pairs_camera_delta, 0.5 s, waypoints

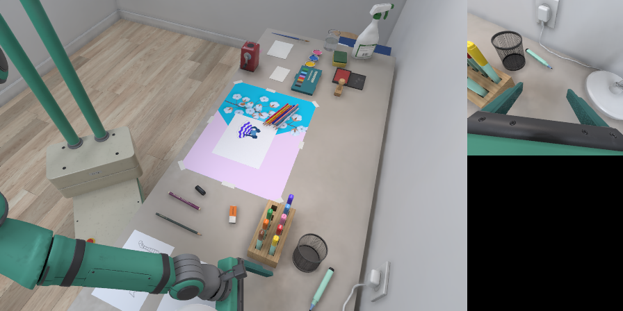R 91 375 762, 70 44 56, -2 80 -61, 112. Camera 891, 1 -61 -79

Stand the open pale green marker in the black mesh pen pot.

position x=+88 y=+6 z=+7 rotation rx=-0.5 ry=-0.4 rz=-5.2
